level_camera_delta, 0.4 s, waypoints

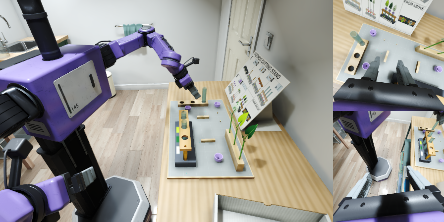R -235 343 236, -8 66 75, 95 -17 25, 94. L 117 453 787, 54 84 7, 13 0 -99, 46. Base. Camera 1449, -3 57 82, 100 6 0

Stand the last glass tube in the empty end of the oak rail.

R500500500500500500500 L565536643501459497500 B500500500
